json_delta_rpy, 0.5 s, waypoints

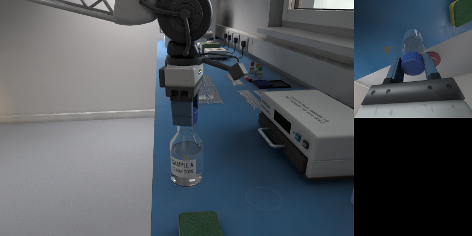R 761 646 154, 0 0 -100, 45 -89 0, 45. Camera 1093 250 356, -62 69 -38, 75 66 -2

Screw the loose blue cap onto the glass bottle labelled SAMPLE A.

{"arm": {"position": {"x": -0.3, "y": 0.1, "z": -8.3}, "grip": 0.38}}
